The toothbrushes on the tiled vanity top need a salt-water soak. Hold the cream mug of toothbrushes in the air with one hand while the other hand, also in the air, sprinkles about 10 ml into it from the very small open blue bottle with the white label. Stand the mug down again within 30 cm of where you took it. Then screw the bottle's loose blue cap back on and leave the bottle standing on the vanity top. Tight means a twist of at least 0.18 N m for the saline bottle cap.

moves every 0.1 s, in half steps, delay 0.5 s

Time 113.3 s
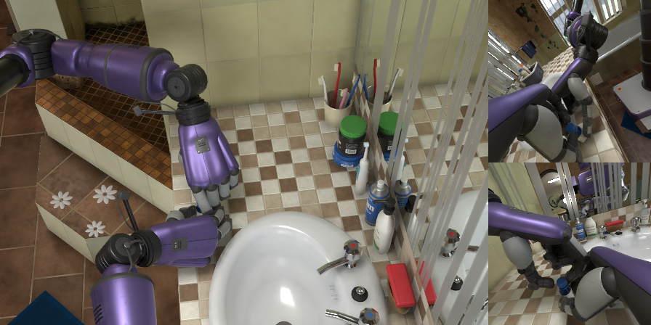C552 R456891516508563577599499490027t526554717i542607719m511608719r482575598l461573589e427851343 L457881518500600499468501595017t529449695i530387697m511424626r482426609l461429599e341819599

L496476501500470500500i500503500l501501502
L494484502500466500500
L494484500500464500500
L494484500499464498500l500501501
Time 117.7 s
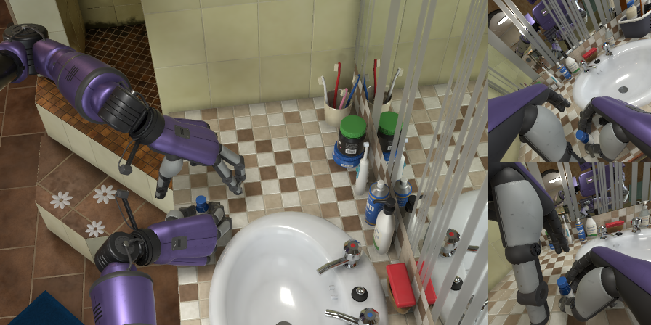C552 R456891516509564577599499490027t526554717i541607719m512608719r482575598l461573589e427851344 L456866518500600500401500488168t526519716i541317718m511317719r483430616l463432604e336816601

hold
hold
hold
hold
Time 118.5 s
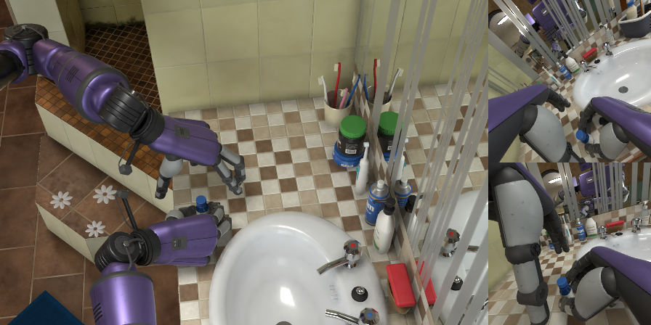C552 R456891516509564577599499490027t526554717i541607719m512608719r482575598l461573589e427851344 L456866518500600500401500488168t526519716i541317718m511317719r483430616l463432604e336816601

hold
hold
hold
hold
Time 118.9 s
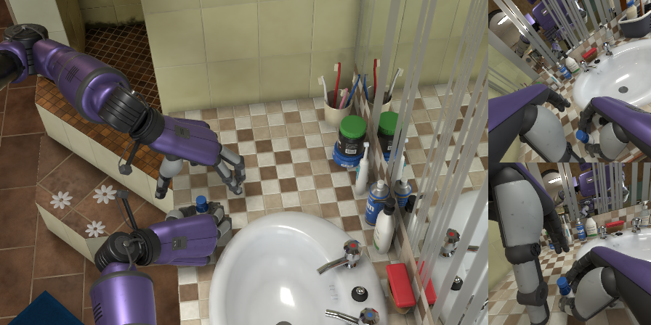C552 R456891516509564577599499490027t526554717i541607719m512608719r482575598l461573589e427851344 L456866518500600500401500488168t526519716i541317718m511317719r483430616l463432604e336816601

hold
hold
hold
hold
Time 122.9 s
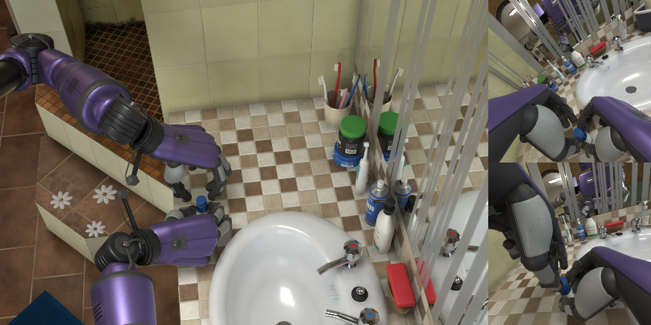C552 R456891516509564577599499490027t526555717i541607719m512608719r482575598l461573589e427851344 L456870518500600500403500475041t527453717i541386720m511386719r483430615l463432604e338822598

L498506501500496500500t499500500i500498500m500499500r500500504l500500503
L498510501500494500500r500500502l501500501
L496512499502494499500
L496512499502494499500
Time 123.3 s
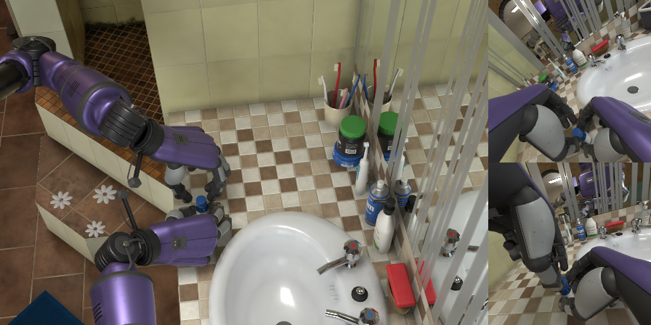C552 R456891516509564577599499490027t526555717i541607719m512608719r482575598l461573589e427851344 L456871517500600500404500472035t527449717i541389719m511388719r483429611l463430600e339823597

L497510499500494500500
L500510500500494500500
L498510501
L496508501500496500500
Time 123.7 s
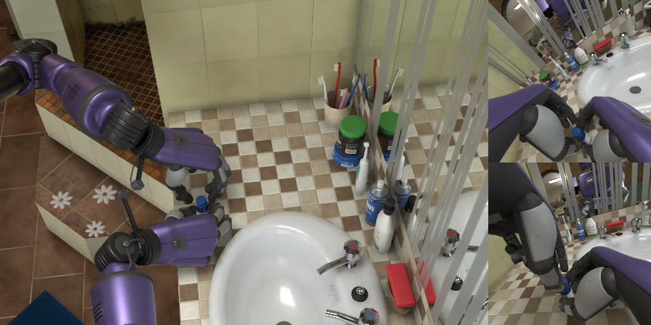C552 R456891516509564577599499490027t526555717i541607719m512608719r482575598l461573589e427851344 L456873518500600500405500469036t526449717i541387719m511387719r483429615l463431604e340825596

L498506501
hold
L497502499
Lt500500501i501498501
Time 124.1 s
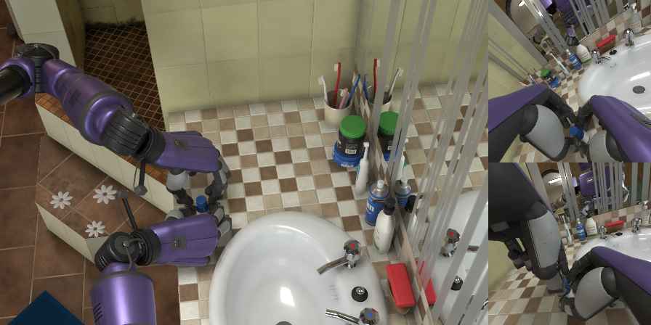C552 R456891516509564577599499490027t526555717i541607719m512608719r482575598l461573589e427851344 L456875517500600500406500465036t526449717i541387719m511387719r483429616l463431604e340828595

Li501497501
L498502501501500502500
hold
Li500497501
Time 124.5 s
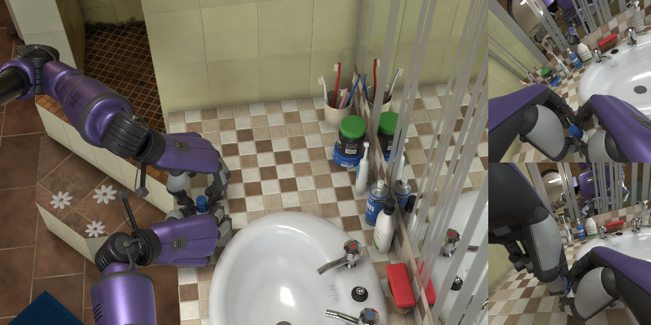C552 R456891516508564577599499490027t527555717i541607719m512608719r482575598l461573589e427851344 L456876518500600500407500463035t526449717i541389719m511387719r483429616l463431604e340829594

Lt500494499i500503500m500504500
Li500504500
Lt500494500i500505500m500504500
Lt500497500i500504500m500504500
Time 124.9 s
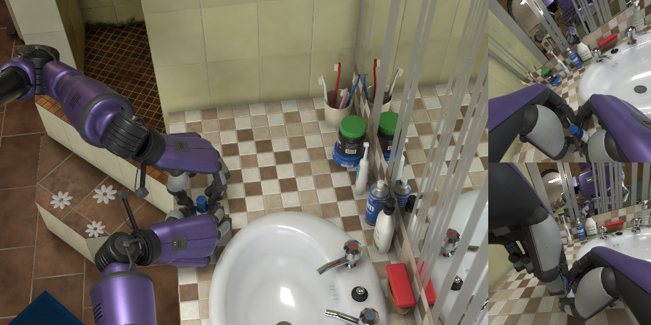C552 R456891516508564577599499490027t527555717i541607719m512608719r482575598l461573589e427851344 L455877518500600500407500463036t526449718i542388719m511387719r483429616l463431604e340829594

Lt500497500i500505500m500504500
L497498499t500496500i500499500m500504500
Li500499500m500504500
Lt500501500m500504500
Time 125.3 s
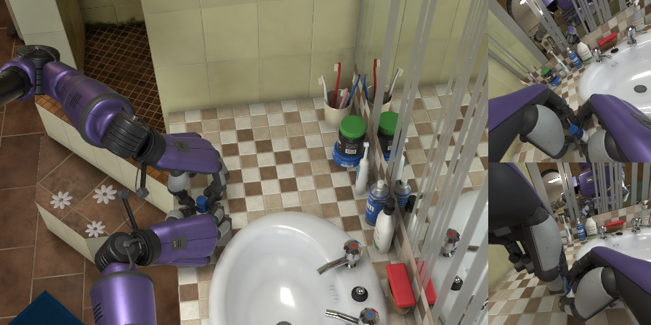C552 R456891516508564577599499490027t527555717i541607719m512608719r482575598l461573589e427851344 L455877518500600500407500463027t526444717i541392719m511390719r483429616l463431604e340829594

Lt500497499i500504499m500501499r500500499
Rt500525492i499490497 Lt501490497i499507498m500503498r500500495l500500496
L498498501500504500500t501487496i499507498m500504497l501500495
L498498501500532500500r500500495l501499496
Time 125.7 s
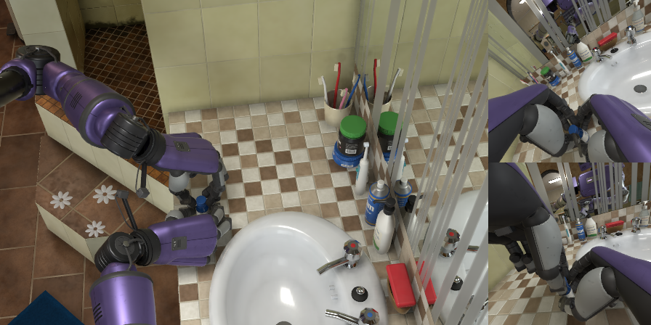C552 R456891516509564577599499490027t527555717i541607719m512608719r482575598l461573589e427851344 L455877518499600500407499463021t526441718i541394720m511395719r483429616l463431604e341829594

L498498501500564500500m500505498r500500495l501499496e451428542
L496498501497576499500t501487496i499508498m500506498r499499495l501499496
L496498501495570498500t501485496i499509498m499507498r499499495l501499496e458416538
L497498503494562496500r499499495l500499496
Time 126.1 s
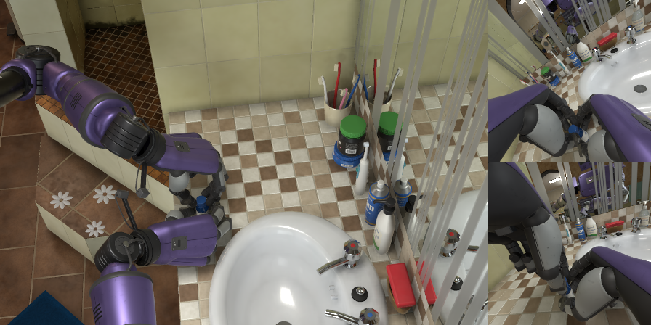C552 R456891516509564577599499490026t526555717i541607719m512608719r482575598l461573589e427851344 L455877518499600500407499464018t526440717i542395719m511396719r483429613l463431602e341829594

L497498503494558496500r500499495l500499496e489444518
L495498504492556496500r500499495l500499496e505448513
L497498503492552496500e515462507
L499498503495550498500r499498497l500499497
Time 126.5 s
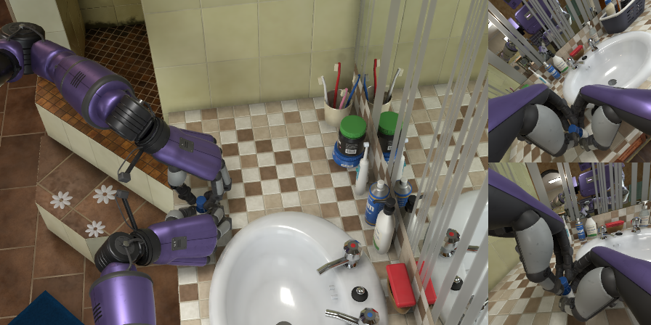C552 R456891516509564577599499490026t526555717i541607719m512608719r482575598l461573589e427850344 L455877518497600503400497502017t527439717i542395719m511396718r483429607l463430597e333816601

L499498503495550498500
L496500501496552499500
L496500499498556501500t501484495i498509497m501504498r500497499l500499500
L497500497499560503500
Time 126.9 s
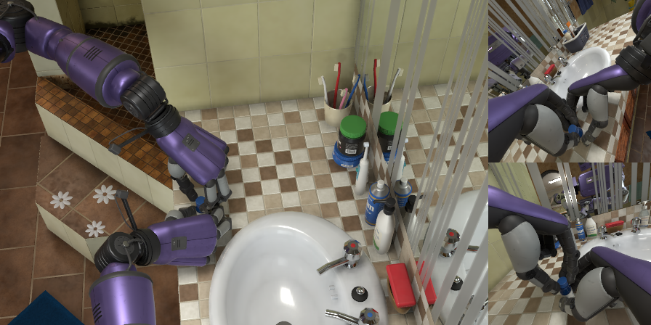C552 R456891516509564577599499490026t526555717i541607719m512608719r482575598l461573589e427851344 L455877518498600502415497553016t526439717i542396719m510397719r483428601l462428591e329800607

L496500495501564504500e598558466
L499500496502572506500
L499500498504582505500
L499500498506592504500
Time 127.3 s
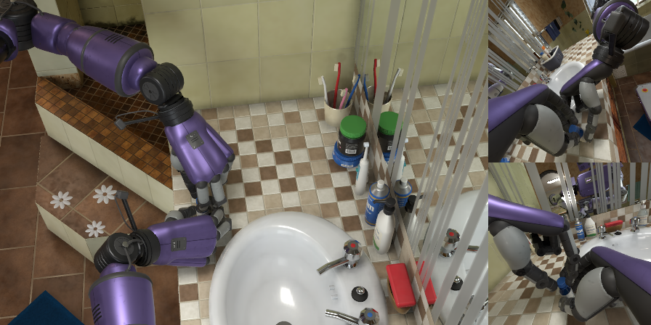C552 R456891516509563577599499489027t526555717i541607719m512608719r482575598l461573589e427851344 L456877519501600500442500582016t527439717i542395720m510399718r482427598l461427589e331798607

L499500496506602504500
L499500496508606504500e667530413
L499500496508606506500
L499498498510574505500
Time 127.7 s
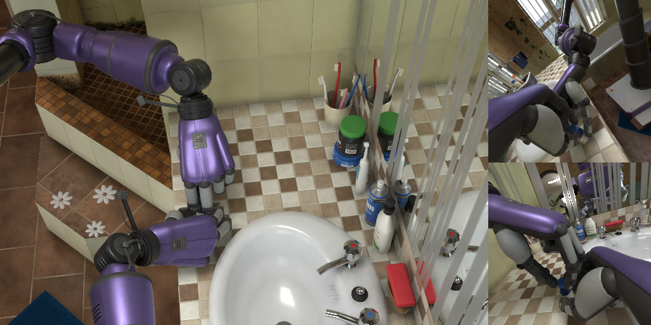C552 R456891516509563577599499489026t526555717i541607719m512608719r482575598l461573589e427851344 L456877518502600498491502600016t527439717i542395720m511397718r483425598l461426589e344806602

Rt502525493i499492498 L499498498510530505500
hold
hold
Lt501487496
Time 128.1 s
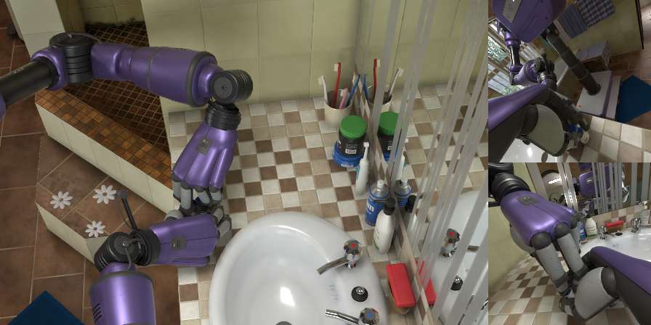C552 R456891516509564577599498490026t526555717i541606719m512608719r482575598l461573589e427851344 L456877518503600496563501577016t526439717i542395719m511397718r483425598l461426589e369814590

Lt500494498i499504499m500502499
Lt500501500i500499500m500499500
Lt500501500i500498500m500498500
Lt500502500i500497500m500497500
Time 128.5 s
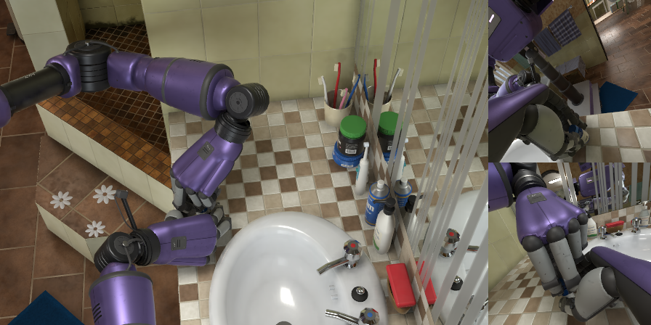C552 R456891516509564577599498490026t525555717i542606719m512608719r482575598l461573589e427850344 L456877518501600499580500560016t526439717i542396719m511397718r483425598l461426589e381815583

Lt500503500i500496500m500495500
Lt500507500i500493500m500491501r500501503l500501503
Lt501508500m500489501r500501507l501504509
Lt500505500m501490501r500502506l501502506
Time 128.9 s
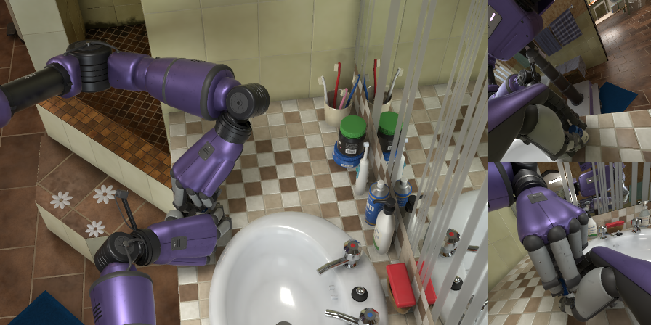C552 R456891516509564577599498490027t526555717i542607719m512608719r482575598l461573589e427850344 L456877518500600500580500560018t526440717i542395720m511397718r483425598l461426589e381815583

Lm501492501r500503510l502503508
Rt503525493i498490497 Li499500500m500494501r500503508l501499505
L497490497r499499506l501500503e523494488
L497480497r500500504l501500503e523482492
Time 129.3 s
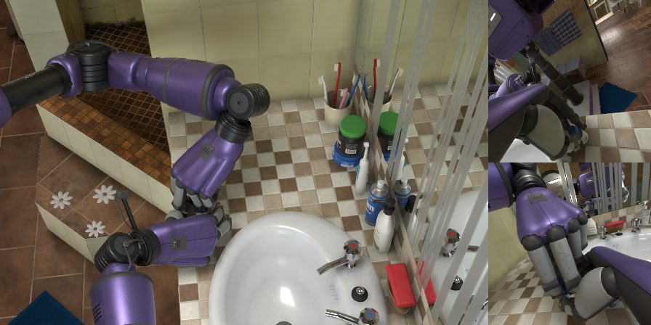C552 R456891516509563577599498490026t526555717i542607720m512608719r482575598l461573589e427851344 L456877518500600500580500561030t526446717i542389719m511391718r483425600l461427591e381815583

L497480499501468497500m500497501l500501502e493486511
R498498501 L496490499500422500500m500499501r500501502l500501502e445494536
L494500502497396499500r500501502l501501502
L497500503497390497500m499500500
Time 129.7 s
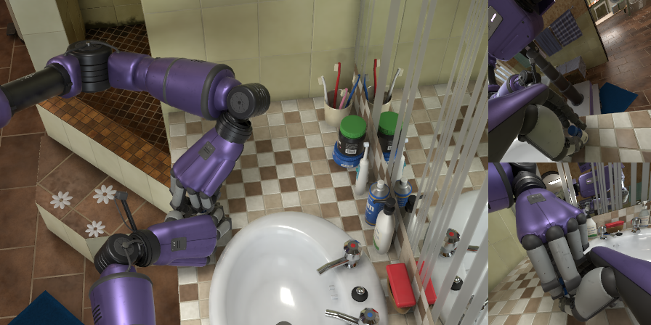C552 R456891516509563577599498490026t526555717i542607720m512608719r482575598l461573589e427851344 L456877518500600499580501561038t526450717i542387720m511385719r483429611l462430600e381815583

L497496503496396495500m500503499
L496494501494406494500
L496496501494416494500m500503500e409466536
L496498501494428494500m500501500
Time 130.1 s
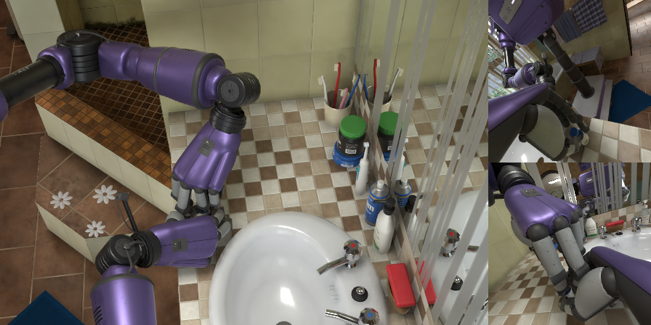C552 R456891516508563577600499490026t527555717i542607720m512608719r482575598l461573589e427851343 L456875518499600502553499585039t526450717i541387719m511383720r483429614l462431603e375811588

L501498502496436493500
L501498504498440494500
Rt500523493 L501498504499442496500m498497501
L501500502499442498500m498495502
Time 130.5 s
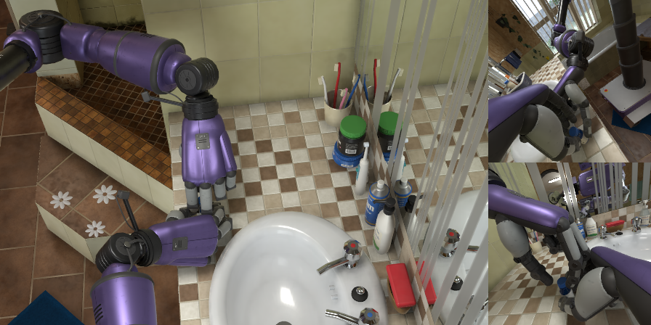C552 R456891516508563577600499490026t527555717i542608720m512608719r482575598l461573589e427851344 L456875518498600502480497598037t526450717i541387719m512386719r483429616l463432604e350805601

L499500498499446498500
L497498499499448498500m500496501e504534492
L497498499501446497500m501499500e507558489
L496502499501444497500m501501499e520582478
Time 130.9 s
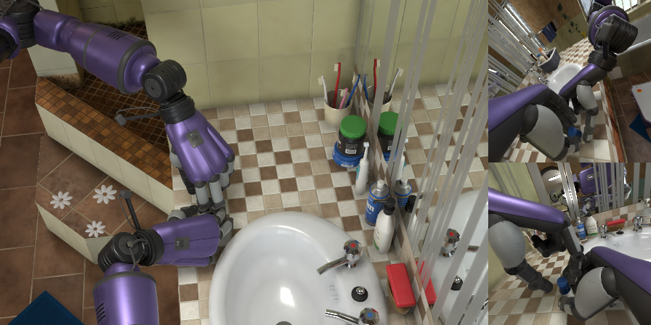C552 R457891516507564577600501491027t528556717i541608720m512608719r482575598l461573589e428850343 L455874518499600501437499578035t526450717i541387719m512390718r483429616l463432604e334796607

L497500499502442499500e532606470
L498500501503440501500e550616462
L499502503505434502500
L500502500505428502500
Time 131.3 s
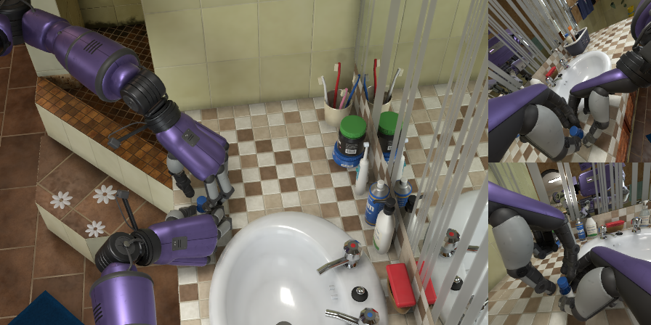C552 R456891516508564577600499490026t527556717i542608720m512608719r482575598l461573589e427850344 L455874518499600499410499544038t526450717i541387719m510385720r483429616l463432604e328794608

L499502498505436502500
L499510498506466504500
L500516500
hold
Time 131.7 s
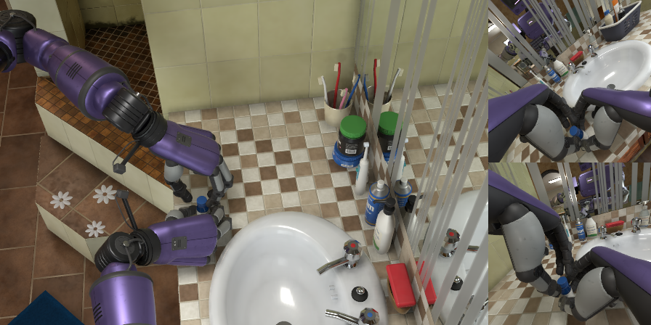C552 R456891516509564577599499490026t527556717i542608720m512608719r482575598l461573589e427850344 L455874517501600498400501499037t526450717i541387719m511386719r483429616l463432604e328808605

L499502503503502503500
Li501497500
hold
L498502501t500496500i501503500m500505500
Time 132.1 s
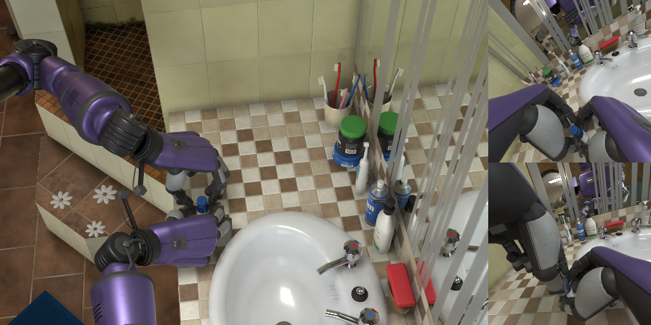C552 R456891516509564577599499490026t527556717i542608720m512608719r482575598l461573589e427851344 L455875517502600498407501462037t526450717i541387719m511386719r483429616l463432604e339826596

L501504497i500502501
L503504497i500502501m500505500
Lt500497500i500503500m500505500
Rt499523493 L497504499500508500500i500503500m500505500
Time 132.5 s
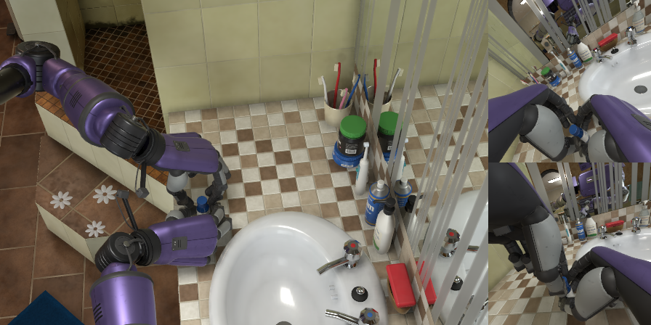C552 R456891516508564577599499490026t527556717i541608720m512608719r482575598l461573589e427851344 L456877518500600500407500463036t526450717i541388719m511386719r483429616l463432604e341827595

L497504499500528500500t500497500m500505500
L496502501498546501500t500497500i501502501m500505500
L496500501498554501500t500501500i501497501m500505500
L496500499496554499500m500505500
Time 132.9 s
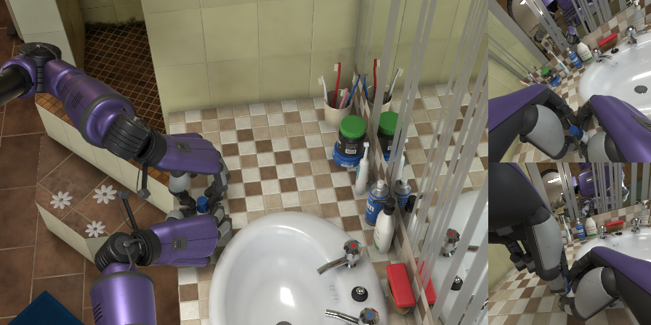C552 R456891516508564577599499490026t527556717i541608720m512608719r482575598l461573589e427851344 L456877517500600500407500463028t526446717i541392719m511391719r483429616l463432604e342827595

L496502499495552498500t500495499i500501500m500501499r500500499l500500499
L496500501494542496500t501488497i500504499m500503498r500500495l500499496
L496500501494522496500t501482496i499508498m499505497l501499495
Lm499507497r500500495l502499496
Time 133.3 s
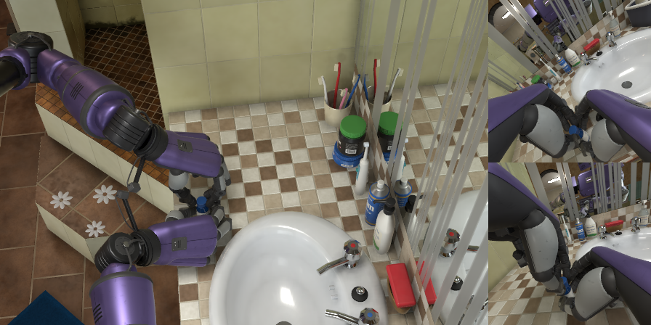C552 R456891516509563577599499490027t527555717i541608720m512608719r482575598l461573589e427851344 L456877518499600502401499486020t527443718i541396719m511398719r483429616l463432604e337821598

Lt501484496i498509498r500500495l501499496
Li498509497r500499495l501499496
Lr500499495l500499496
Lr499499495l500499496
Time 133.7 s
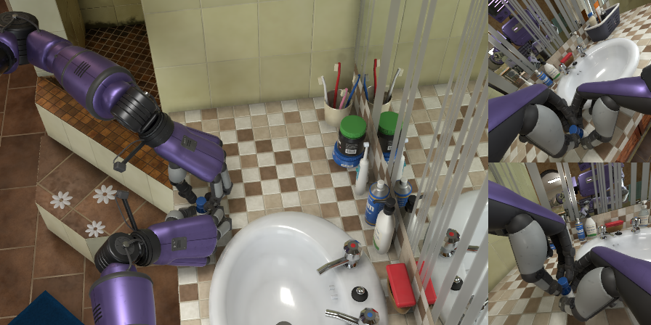C552 R456891516509563577599499490026t526555717i541607720m512608719r482575598l461573589e427851344 L456877518499600502402498522018t527442717i541396719m511400718r483429613l462431601e330809604

L497498499
Lr499499495l500499496
L498498501500508500500
L498498501500524500500r500498497l500499497
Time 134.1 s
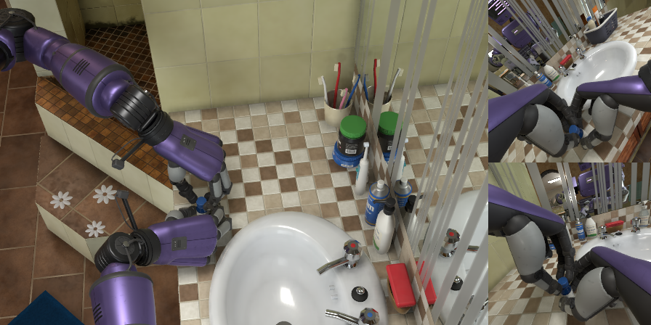C552 R456891516509564577599499490026t526555717i541607720m512608719r482575598l461573589e427851344 L456877518500600500402500522016t526441717i541396719m510401718r483429607l463429596e327807605

L498498501500536500500
L499498503499540498500t502484495r500498498l500499499
L498498501499540498500r499498498
L498498501497538499500
